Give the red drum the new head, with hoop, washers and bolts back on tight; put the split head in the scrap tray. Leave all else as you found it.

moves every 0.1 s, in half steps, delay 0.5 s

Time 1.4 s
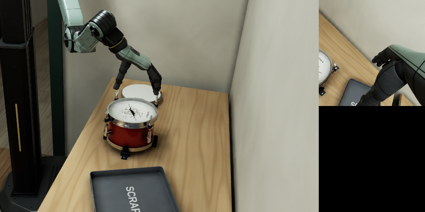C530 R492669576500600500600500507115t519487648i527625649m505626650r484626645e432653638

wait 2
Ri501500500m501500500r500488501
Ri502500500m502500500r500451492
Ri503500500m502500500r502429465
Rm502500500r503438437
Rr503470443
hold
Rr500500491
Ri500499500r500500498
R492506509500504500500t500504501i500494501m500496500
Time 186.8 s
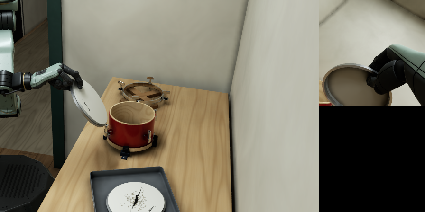C530 R439684598584554507554416504000t521552645i530566649m509565648r486551567e356740645

R579500553500510500500
R578500555500510500500
R576502553499512499500
R568508548499510499500
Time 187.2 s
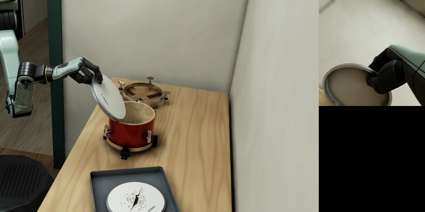C530 R457683609584554500554416500000t520551646i530566649m506565648r486551567e365743654

R558514541499508499500
R542520529500506500500i497484493m501487492
R527522518500504500500
R514520511
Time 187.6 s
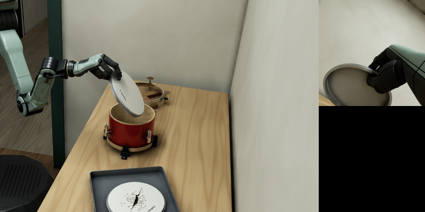C530 R474683621584554494553416495000t520551646i530566649m506565648r486551567e375745662

R504516504
hold
R500502500
hold
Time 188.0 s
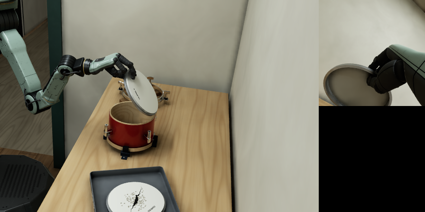C530 R487685630584553488553415492000t520551646i530566649m506565648r486551567e380746671

hold
R501526501
R500550503
R494552503
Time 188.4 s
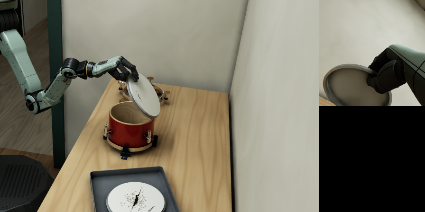C530 R489689631584553487553415492000t520551646i530566649m507565648r486551567e380747673

R487540505
R477528503
R472520503t500517493
R468524505
R466528506
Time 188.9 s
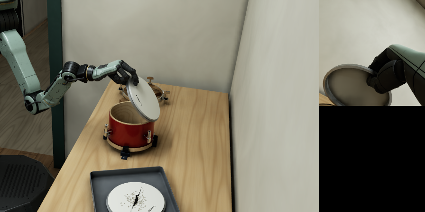C530 R489694631584553487553415492000t520551646i530566649m507565648r486551567e377750675

R479520505
hold
hold
hold
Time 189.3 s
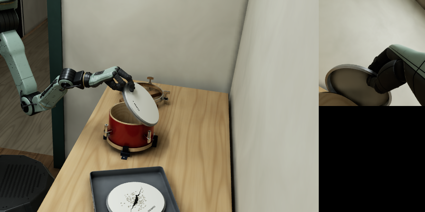C530 R485701632584553487552415492000t520551646i530565649m507565648r486551567e372754679

R484522502t500513495i498488495m500490494
R473538505t500504498i499496498m500496498
R472542503t500501500i500501500m500499500
R473536505t500502499m499500500
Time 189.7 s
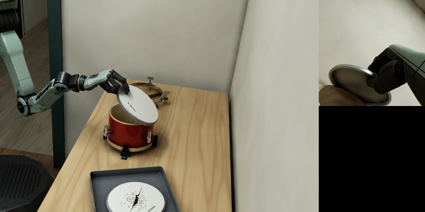C530 R481705633585552487551414492000t519550646i530565649m507565648r486551567e367757682

R469528506t500504499
R463520506t500504498i500499499m500499499
R468518505t500504498i500500499m500500499
R475510503t500498499i499504499m500504499r500499503
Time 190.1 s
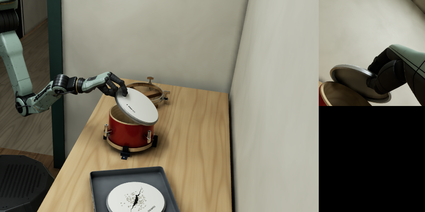C530 R478709633585552487551414492000t519547647i530566649m508566648r486551567e363759684

R477506503t500492500i499509500m500509499r500497507
R480504503t500490500i500510499m501510499r500497508
R486508500t501489500i501507500m501508500r500498508
R492514500t501492501i501502501m501502501r500500506
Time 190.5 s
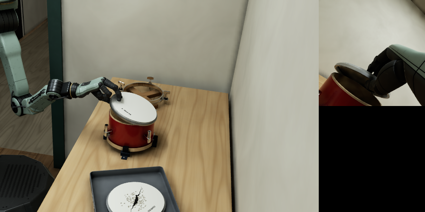C530 R471716635584552487552415492009t519542648i530571650m507571650r486551567e357762689

R494518500t501495501i500499501
R496518502
R497522500t500501500i500499500
R500526500t500503500
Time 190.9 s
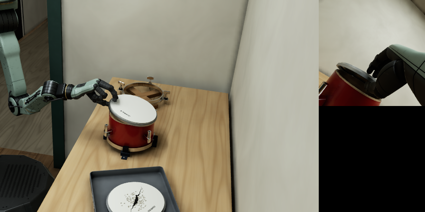C530 R466718635584553487552415492025t519535648i530579649m507579649r486549573e353763691

R500528500t500504500
R497526500t499504500
R486518500
R475510503
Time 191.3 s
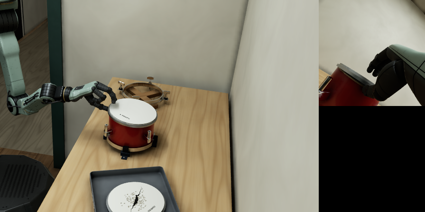C530 R465722635584553487552415492036t520526649i530581650m508581650r486549579e351764693

R462492505
R455480507
R469484506
R490494502
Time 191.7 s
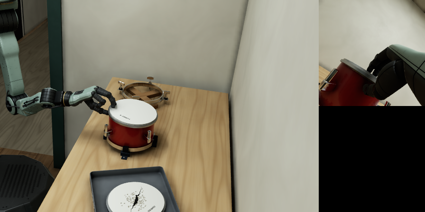C530 R465727635584553487552415492033t520530649i531582650m508582650r486549579e349764695

hold
hold
R492480503t500501500i500498500m500498500
R485462510t500502500m500499500
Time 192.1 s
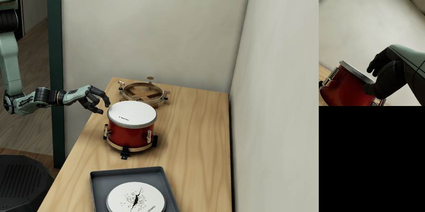C530 R457727636584553487552415492030t519531649i531581650m508581650r486549579e344765698

R488464533502496507500t501508499i500495499m500496499r500500498
R499478559503492514500t500501500i500499500m500499500r500500501
R509496580502488518500r500500501
R516514593500486520500i500502500
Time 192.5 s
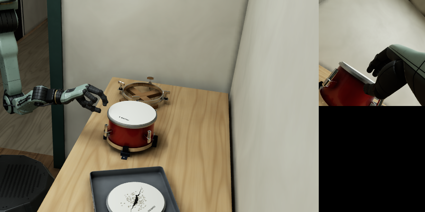C530 R456726637584553487553415492030t519531649i531581650m508581650r486549579e344766698

R519520599502484521500i500501500
R521520600501484523500
R521520597501486523500
R521520597501486523500
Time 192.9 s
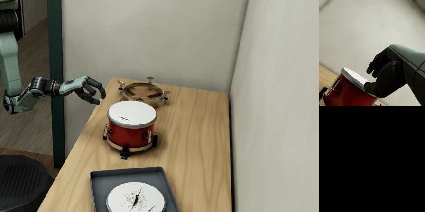C530 R453719644581558490557418492022t520536648i531577650m508578649r486549578e345765698

R521520597499484521500
R521522597499484521500
R521522597499484521500
R522520599499484521500
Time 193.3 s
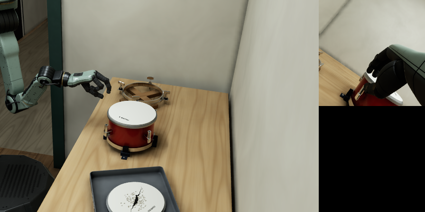C530 R457724665571570499570429499026t519533649i531579650m508579650r486549580e347765700

R522520599498486523500
R522520596496486521500
R519518587496486518500
R514516575498488517500
